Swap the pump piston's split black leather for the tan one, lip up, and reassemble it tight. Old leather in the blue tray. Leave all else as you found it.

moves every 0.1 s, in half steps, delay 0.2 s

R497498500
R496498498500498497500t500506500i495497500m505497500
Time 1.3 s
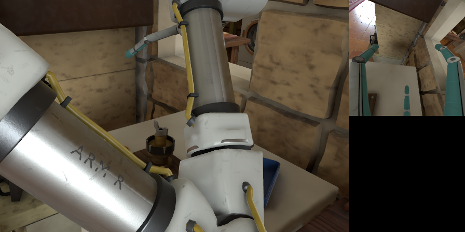C525 R500547428469556577595510531175t500404700i583548700m417548700e511567304

R497498492501496494500t500512500i490494500m510494500
R495498484501492489500t500512500i490494500m510494500
R493498475502490483500t500511500i491495500m509495500
R493498465502484476500t500511500i490495500m510495500
R492496460501480472500t500511500i491495500m509495500
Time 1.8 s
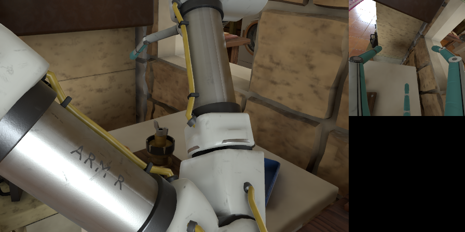C525 R500547427469556577594506533154t500417700i572542700m428542700e512567302

R492496456501478469500t500511500i491495500m509495500
R492496456500478467500t500511500i491494500m509494500
R492498456500476467500t500511500i491494500m509494500
R493496458500476467500t500511500i490494500m510494500
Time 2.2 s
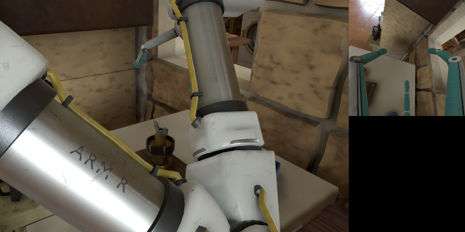C525 R499548420471560574590491543126t500432700i561535700m439535700e514564297

R494498459498474468500t500511500i490495500m510495500
R492496460498474468500t500511500i490495500m510495500
R494496462498474468500t500512500i490494500m510494500
R492496463498472468500t500512500i490494500m510494500
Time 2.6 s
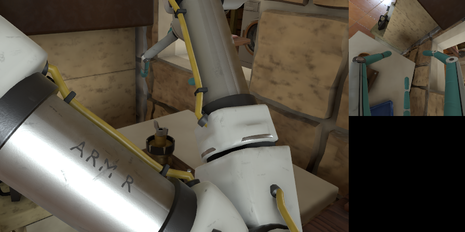C525 R499548412472566570580475555097t500446700i548528700m452528700e517559292

R492498463497472470500t500512500i490494500m510494500
R492498466497472470500t500512500i489494500m511494500
R493498468495472471500t500505500i490494500m510494500
R492498470495472471500t500504500i495497500m505497500
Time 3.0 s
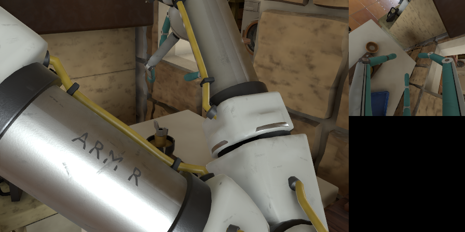C525 R498548406474571565565463566067t500462700i535520700m465520700e520555288

R494498469495470471500t500506499i495497499m505497499
R492498470495470471500t500515497i485491496m515491496
R492498470494468472500t500499500i499500500m501500500
R492498473492468473500t500495501
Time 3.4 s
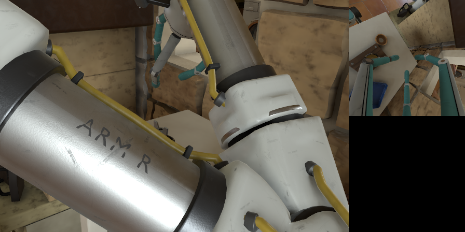C525 R497548400476577560546455576047t500471699i526515699m474515699e523550287

R493498475492468473500e515478506
R493498478492468473500t500498500e511484511
R494498479492468473500i501500500m499500500e492522546
R494498479491466474500e463570594
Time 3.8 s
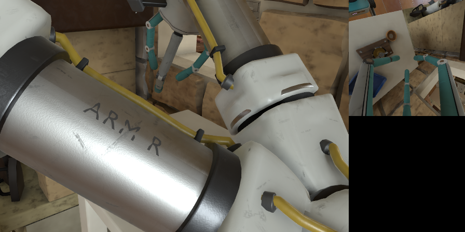C525 R497549395479583552524453585048t500469700i526516700m474516700e526546288

R493500480489466476500e458574600
R494500482489466476500e480534566
R494500482488466474500e513482520
R494498482488466474500e534448492
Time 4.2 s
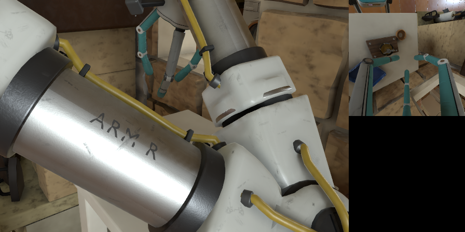C525 R496550391481588544501455589050t500468699i527515700m473515700e521555302

R495500484487464477500e539436482
R495500486487464480500e539432482
R493502488485464481500e536432488
R494502489485464481500e532432493
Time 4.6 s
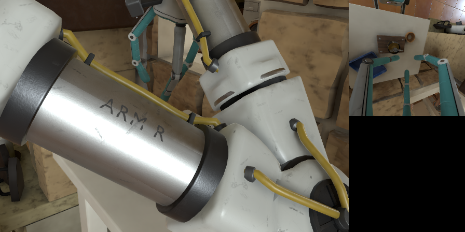C525 R496550388486593535477463590050t500468699i527515700m473515700e527546301

R493500490484464482500e530432497
R494500492484462482500e527434502
R495500494482462483500e524436509
R495502494482462486500e521438511
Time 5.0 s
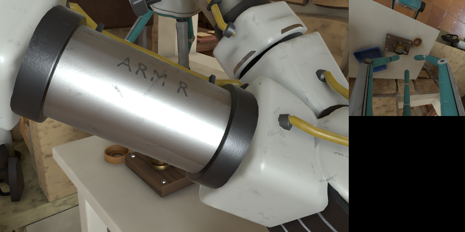C525 R496551385490597524455474586050t500468699i527515700m473515700e532535302

R495502496482462486500e519438515
R495502496480462487500e516440518
R494502499481464489500e513442520
R494502499483468491500e510444520
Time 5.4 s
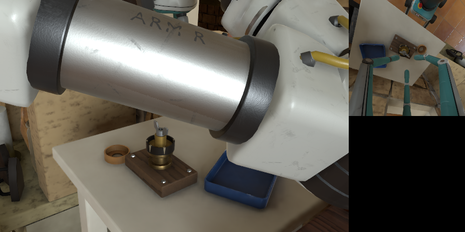C525 R496552384495599512436487576050t500468699i527515700m473515700e536524305

R496500501487474493500e510450513
R497500500490480493500e508460507
R497498500492488496500
R497498500496494498500
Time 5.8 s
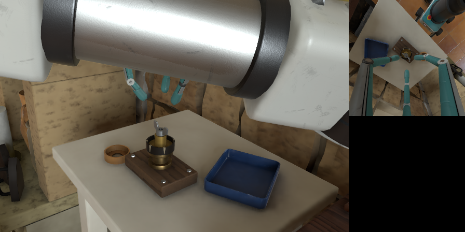C525 R496552383499600502423498564050t500468699i527515700m473515700e537516309

hold
hold
hold
hold
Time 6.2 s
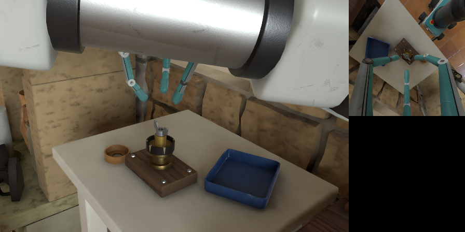C525 R496552383500600500420500560050t500468699i527515700m473515700e538514309

hold
R494498499
R493496500
hold
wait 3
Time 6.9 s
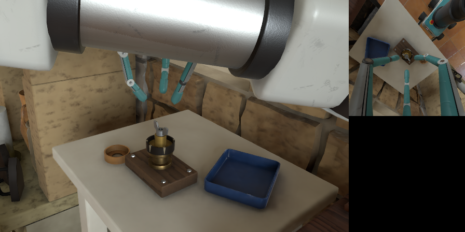C525 R495552383500600500420500560050t500468699i527515700m473515700e538514310

Re503480485
Re507452477
Re510426467
Re507416470
Re504414469
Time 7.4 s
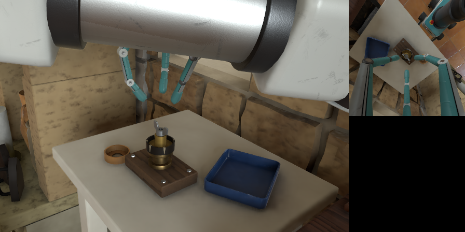C525 R495552383500600500420500560050t500468699i527515700m473515700e538508308

Re501414469
Re498418471
Re493414475
Re490414477
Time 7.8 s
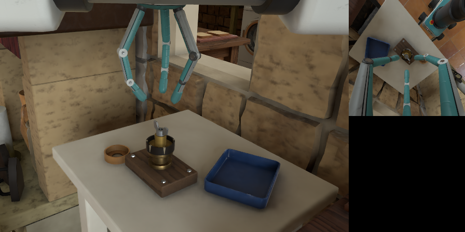C525 R495552383500600500420500560050t500468699i527515700m473515700e539493304

Re487414480
Re483420485
Re480420487
Re477418487
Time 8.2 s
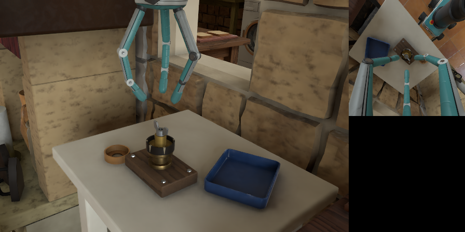C525 R495552383500600500420500560050t500468699i527515700m473515700e537479302

R496500501e476422491
R493506508e481444502
R491516517
R482534536
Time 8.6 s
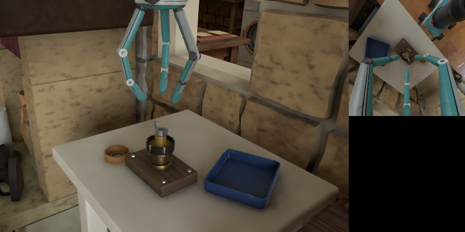C525 R495552383500600500420500560050t500468699i527515700m473515700e533466301

R476552551
R474564555
R477568545
R485558529
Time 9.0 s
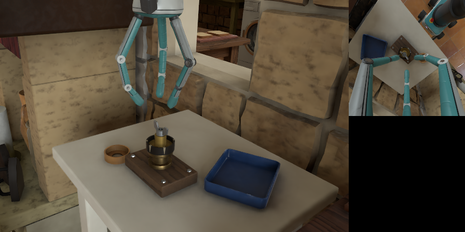C525 R493559389500600500420500560050t500468699i527515700m473515700e533467311

R490544513
R484528502
R476514498
R471502495e498498507
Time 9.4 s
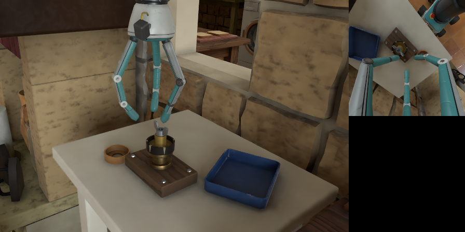C525 R491568394500600499420500561050t500468699i527515700m473515700e534472317

R476498491e499494498
R479496483
R481498475500498500500t500502500
R485498464500490500500t500502500
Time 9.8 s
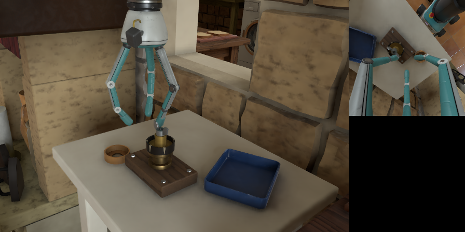C525 R487569393500600500420500560051t500467700i527515700m473515700e533471318

R490498454500480500500t500502500
R503498448498472501500
R515498448498468501500
R533498464498468501500
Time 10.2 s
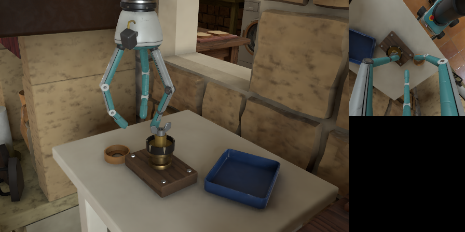C525 R485569388500600500416500554048t500471699i527515700m473515700e534471313

R541500484500468500500t500496501
R536498508500468500500
R524498525499466498500t500496501e500502507
R504496538499466498500t500496500e498496530
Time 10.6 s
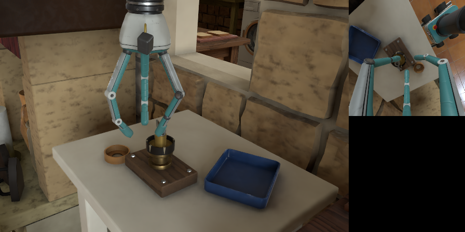C525 R491569382500600500408499538048t500471699i527515700m473515700e535473305

R487496543499466498500e496496544
R468496537500466500500e495498546
R455498524502466499500e495498539
R450498503502466499500e495496524
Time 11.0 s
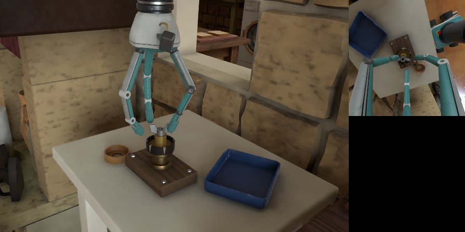C525 R492569387500600499402500520051t500466700i527515700m473515700e535473312

R449498483502466499500t500503500
R463496465500468500500t500504500
R476496453500468500500t500505499
R492498456498474501500t500506499e498478461
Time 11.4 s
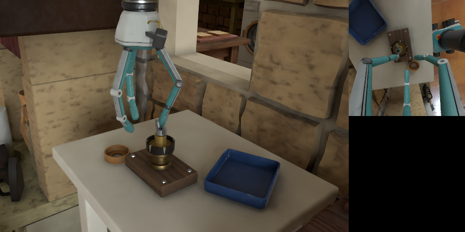C525 R485569388501600500400501500052t500464700i527515700m473515700e534472315

R500500467498482501500e487452473
R509498478498488501500t500504500e477428477
R488504484496484505500e452388509
R471510482493478508500t500499500e401328551
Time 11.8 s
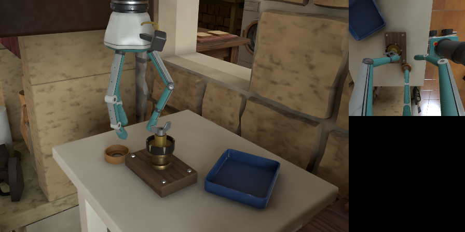C525 R483569382500600500401500486048t500470699i527515700m473515700e532465311

R480508480e340280577
R527494487502496496500t500498500e292272571
R563482490507496492500t500498500e355352521
R575482496508486494500e452448474
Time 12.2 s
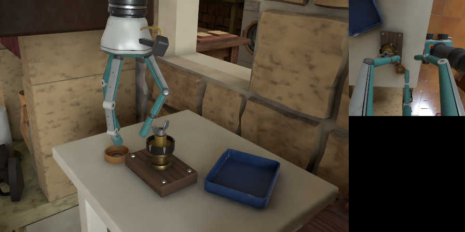C525 R480571378497600496403496476048t500470699i527515700m473515700e511434321

R564490504503474498500e540524454
R551498514502470499500t500496501e570554459
R528498527502468499500t500495501e564558479
R504498535502466499500t500495501e544546502
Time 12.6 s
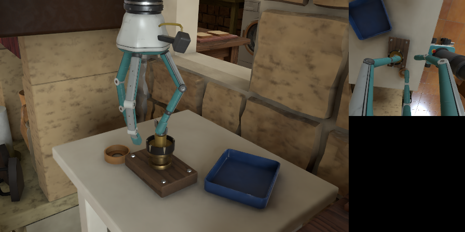C525 R491569378499600500405499468047t500472699i527515700m473515700e508430316

R480498536499466498500
R463496528499466498500
R451496512500466500500
R450496493500468500500
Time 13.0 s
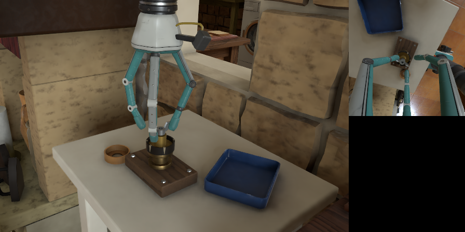C525 R493569382500600500413500450051t500467700i527515700m473515700e513435318

R460498480500472500500t500502500
R472498473500478500500t500503500e494490489
R471502469498478504500t500505499e431440522
R481502469498482504500t500505499e343388565
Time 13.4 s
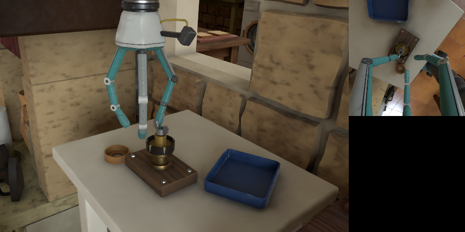C525 R486568382500600499423500436052t500464700i527515700m473515700e512435319

R503494475500482500500t500506499e344396556
R518490484500486497500
R520492490
hold
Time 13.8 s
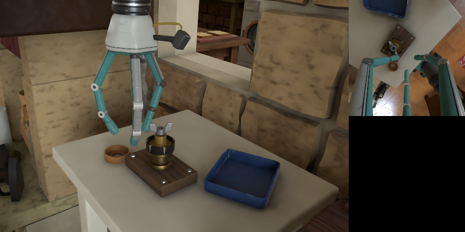C525 R484569378499600499431499428049t500470699i527515700m473515700e491419327

Rt500498500
hold
Rt500497500
hold
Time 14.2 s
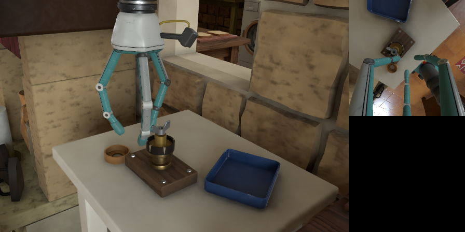C525 R486568376499600499433499426048t500471699i527515700m473515700e491419325

Rt500497501
Rt500497501
hold
R498498501
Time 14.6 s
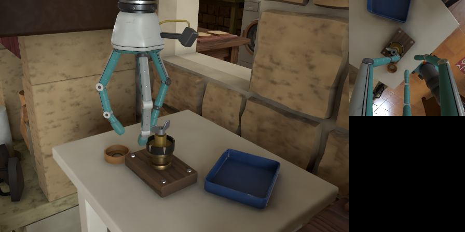C525 R486568376499600499433499426050t500468700i527515700m473515700e491419326

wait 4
R500498503 B498500500
R505498506 B496500500
R509498511 B493500500
R514498515 B491500500
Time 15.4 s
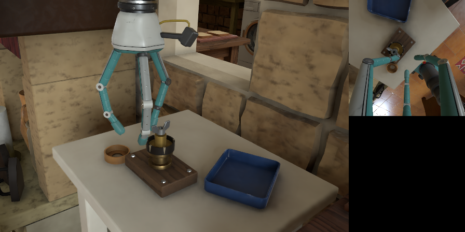C525 R486568377499600499433498426050t500468700i527515700m473515700e491420325

R516500518 B488500500
R520498520e516512505 B487500500
R523498523t500501500 B485500500
R527498525 B485500500
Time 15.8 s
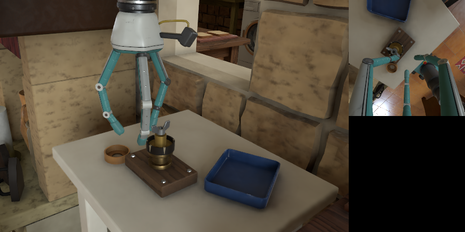C525 R486568376499600499433498426050t500467700i527515700m473515700e490422323

R526498528 B484500500
R527498525 B484500500
R527498525 B485500500
R523498523502500499500 B486500500
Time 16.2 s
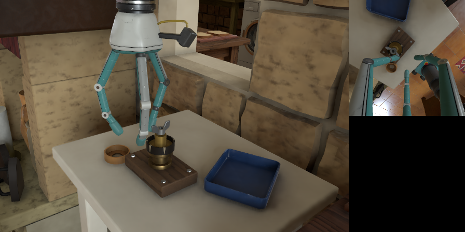C525 R486568376499600499433498426050t500468700i527515700m473515700e489424319

R523498523e514512505 B488500500
R519498521 B489500500
R514498515 B492500500
R510498513 B494500500
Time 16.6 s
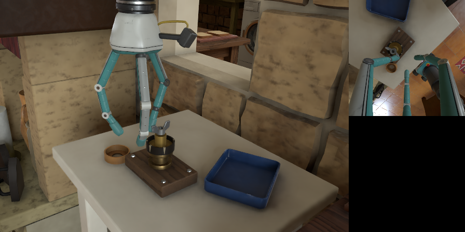C525 R486568376499600499433499426050t500468700i527515700m473515700e487426316

hold
R502498503
hold
hold
